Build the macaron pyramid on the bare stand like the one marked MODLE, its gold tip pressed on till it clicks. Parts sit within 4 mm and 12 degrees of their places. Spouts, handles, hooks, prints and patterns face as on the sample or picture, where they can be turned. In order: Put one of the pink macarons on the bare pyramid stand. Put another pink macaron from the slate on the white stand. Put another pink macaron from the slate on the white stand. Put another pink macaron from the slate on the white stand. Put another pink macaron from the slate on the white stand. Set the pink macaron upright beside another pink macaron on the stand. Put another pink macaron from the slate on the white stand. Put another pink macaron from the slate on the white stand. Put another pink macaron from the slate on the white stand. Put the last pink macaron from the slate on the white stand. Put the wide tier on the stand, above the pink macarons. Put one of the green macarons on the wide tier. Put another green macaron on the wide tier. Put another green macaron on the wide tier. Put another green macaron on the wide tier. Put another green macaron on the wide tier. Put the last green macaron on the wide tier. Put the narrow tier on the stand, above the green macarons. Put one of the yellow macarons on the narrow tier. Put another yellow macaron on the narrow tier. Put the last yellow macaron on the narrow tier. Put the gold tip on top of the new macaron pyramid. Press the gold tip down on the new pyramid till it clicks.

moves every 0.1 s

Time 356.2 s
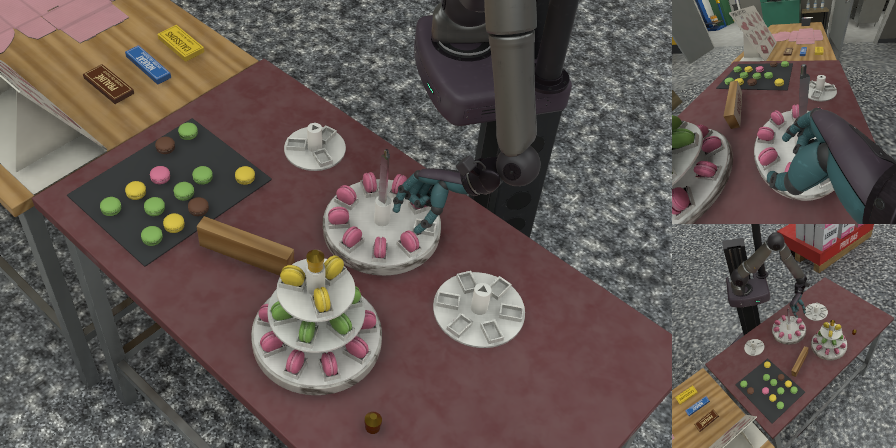C549 R531830536449577462440500580032t515514625i515579625m507543573r490540562l478539556e565715575

R458442485499499501500r500500502
R449449488499499501500r500500502l500500502
R443454491r500500502
R438461495499498501500r500500502l500500502
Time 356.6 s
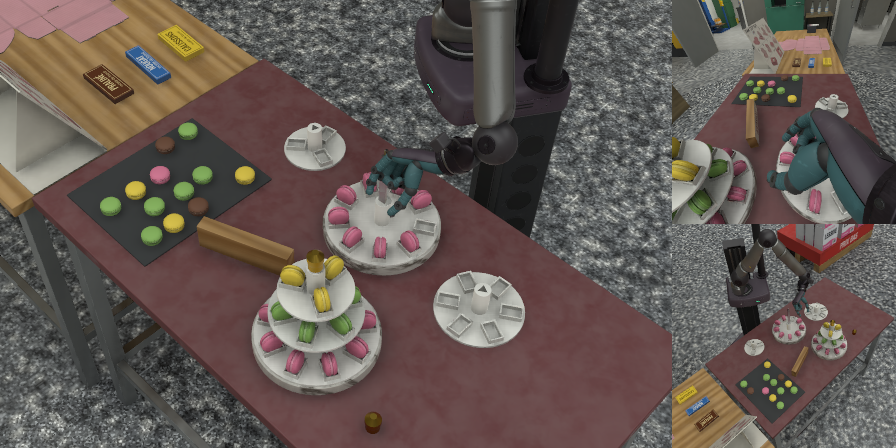C549 R517813531449576460439500579031t515515625i515579625m507543574r490540565l479539559e559707585

R434466500
R431472505499498502500
R430476509e484493515
R429481513499498502500e485495512
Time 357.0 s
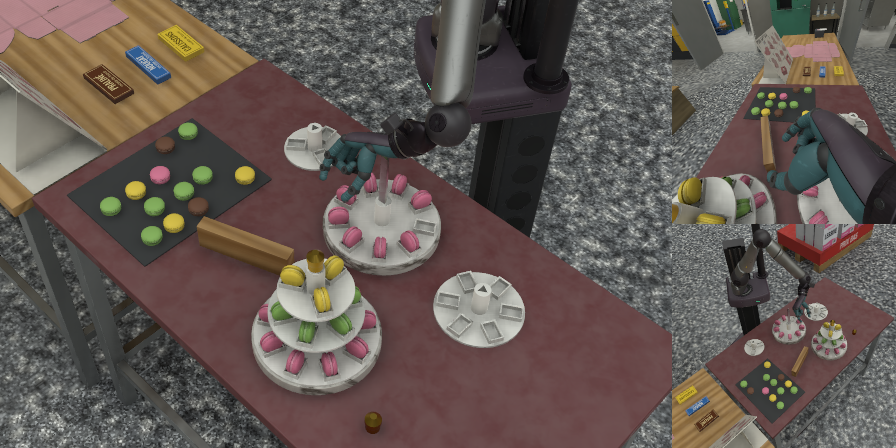C549 R495803530449575459438500578031t515515625i515579625m507543574r490540566l479539560e552703592

R429485516
R429488520499498501500
R429491523499498501500
R430494526498498502500
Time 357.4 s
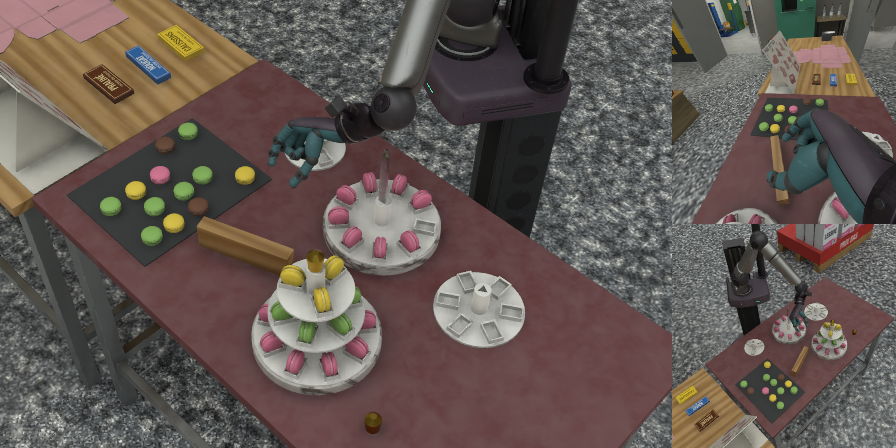C549 R472799535449575457436500577031t515515625i515579625m507543574r490540566l479539560e546702595

R431497529
R433500532
R434503534499498501500
R436506537499498501500
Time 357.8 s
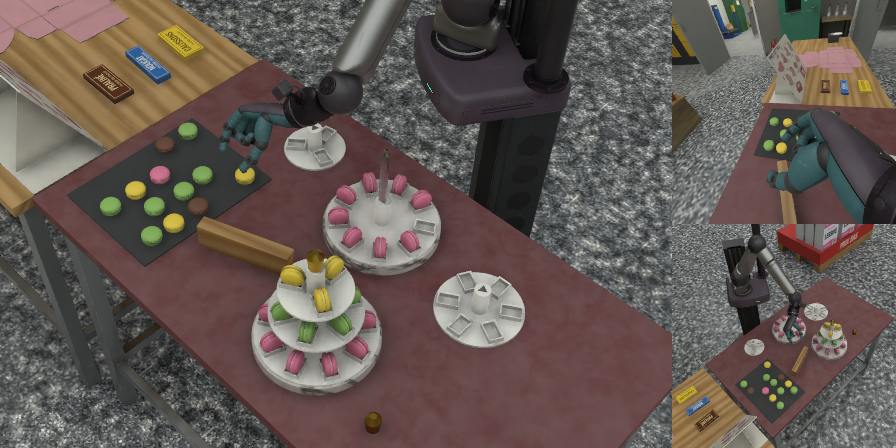C549 R449799543449573456435500576031t515515625i515579625m507543574r490540566l479539560e538704596

R437509539499498501500e475511499
R440512542
R442516544499498502500
R446520546
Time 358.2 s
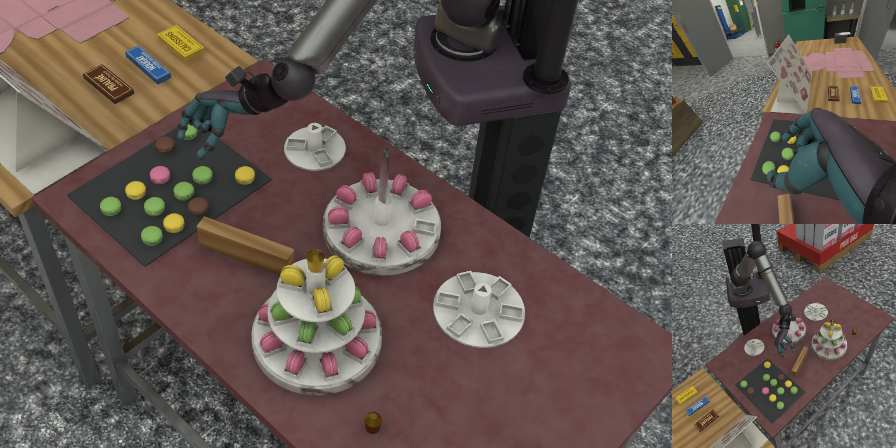C549 R429803555449573454433500574031t515515625i515579625m507543574r490540566l479539560e530708596

R449525548
R454530549499499501500
R459536550499499501500
R467543550499498501500
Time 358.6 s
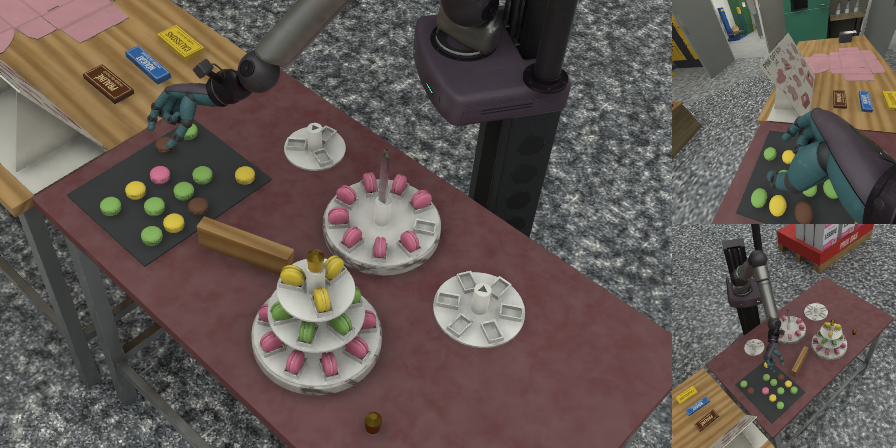C549 R413812569449571453432500573031t515515625i515579625m507543574r490540566l479539560e519715594

R474549549
R482555545
R489560539
R495563530
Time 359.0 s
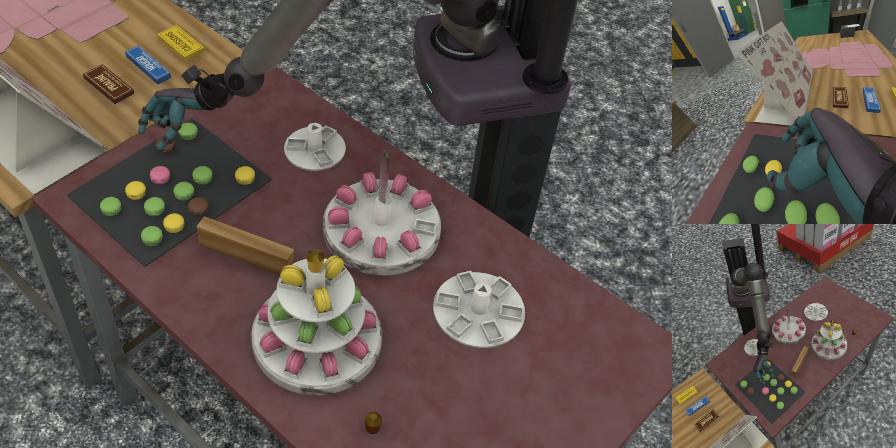C549 R405829584449571452431500573031t515515625i515579625m507543574r490540566l479539560e504724600

R499562522
R501555514
R502545509
R502529505
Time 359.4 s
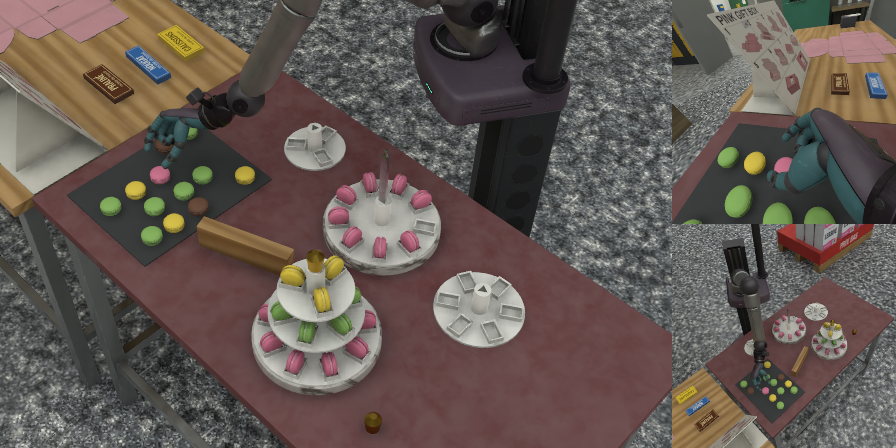C549 R404847589449571451431500572031t515515625i515579625m507543574r490540566l479539560e492736605

hold
hold
hold
R501500501
hold
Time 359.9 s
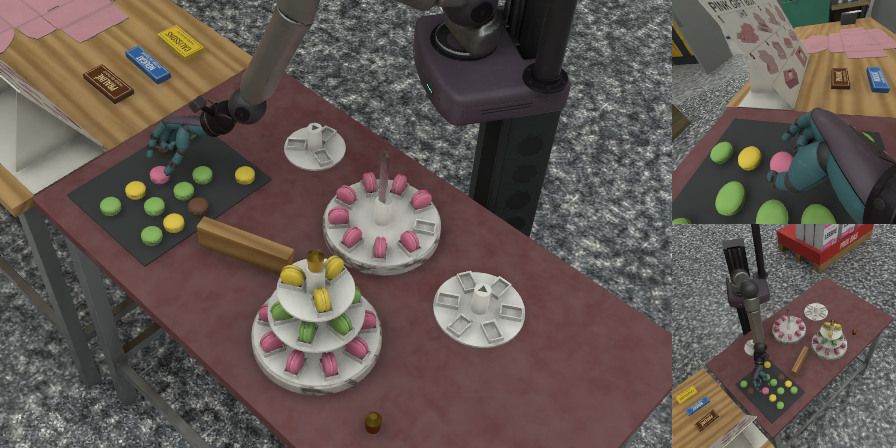C549 R404851589449571451431500572031t515515625i515579625m507543574r490540566l479539560e491739605

hold
hold
R501507501499499500500
R501516501
R501522501
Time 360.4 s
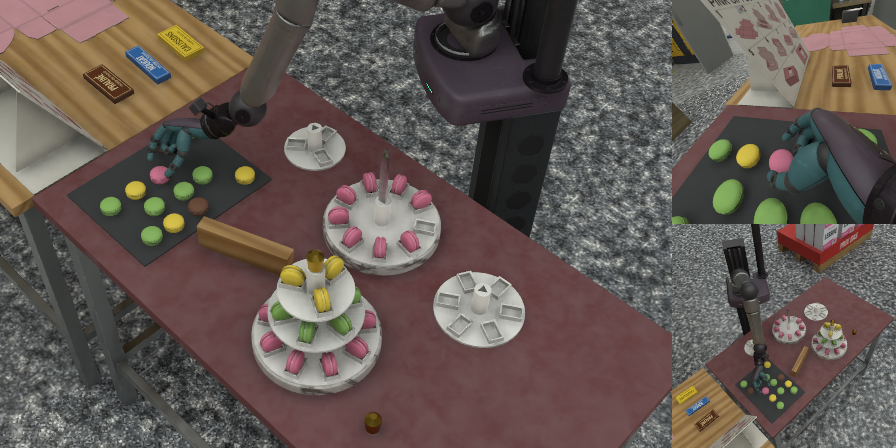C549 R404854589449571451431500572031t515515625i515579625m507543574r490540566l479539560e490740606

R501522501
R501515501
hold
hold
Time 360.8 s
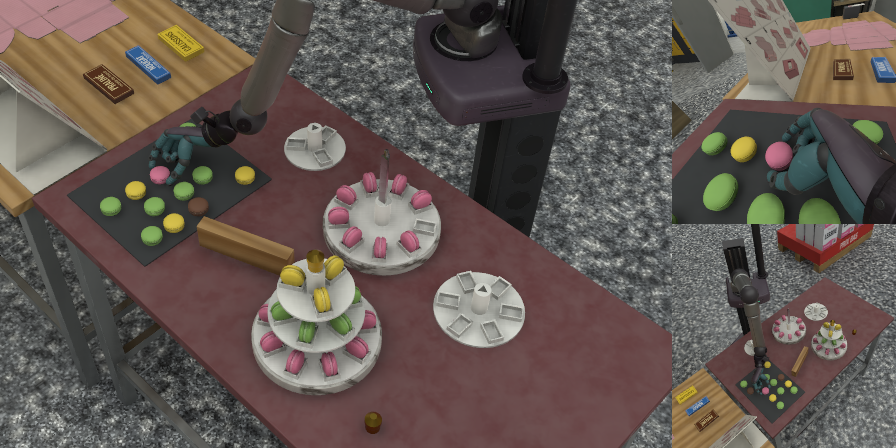C549 R405859589449571450430500572031t515515625i515579625m507543574r490540566l479539560e487745606

hold
hold
R500499501t500505500i500495500
R500499502
Rt500505499i500495500
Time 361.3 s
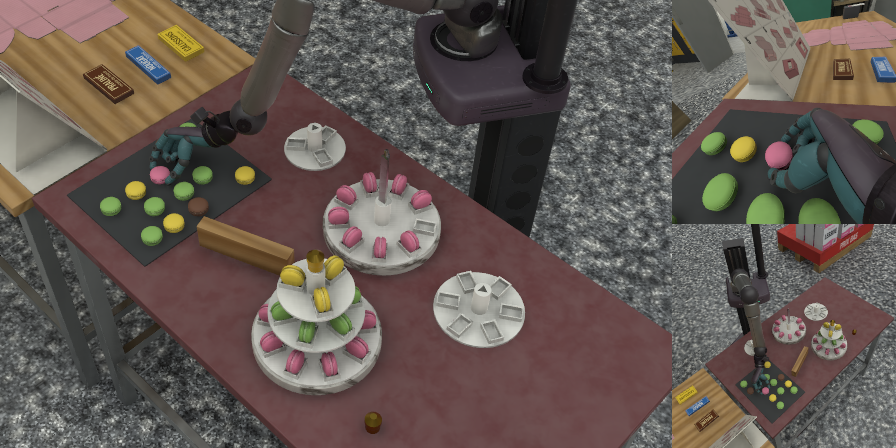C549 R404859589449571450430500572025t515519625i515575625m507543574r490540566l479539560e487745606

R500499502t500505499i500495500
R500498501t500501500i500495500
R501496500t500503500
R501487499t500508499i501492499m500500498r500500498l500500498
